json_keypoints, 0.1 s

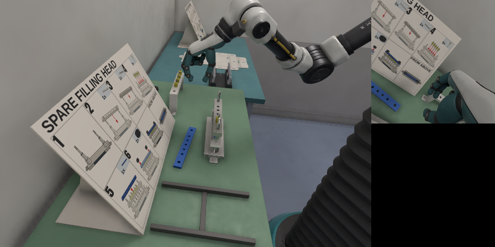R 534 -421 180, 2 1 -100, 87 -50 1, 28, tips 15 25 125, 24 68 125, 7 69 126, -10 40 65, -22 39 59. Base. Camera 834 154 470, -34 -73 -59, -92 39 6
{"arm": {"points": [532.1, -422.4, 300.4, 513.5, -409.3, 180.1, 555.4, -433.5, 180.7], "thumb": [15.1, 25.0, 124.6], "index": [23.9, 68.1, 125.3], "middle": [6.6, 68.7, 125.7], "ring": [-9.6, 40.3, 65.2], "little": [-21.7, 39.4, 59.1]}, "base": [0.0, 0.0, 0.000]}

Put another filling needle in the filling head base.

{"arm": {"points": [537.9, -475.2, 287.4, 518.7, -462.4, 167.2, 560.7, -486.6, 167.7], "thumb": [15.3, 24.7, 124.6], "index": [23.9, 68.6, 125.3], "middle": [6.6, 68.6, 125.7], "ring": [-9.6, 40.3, 65.8], "little": [-21.6, 39.5, 59.3]}}
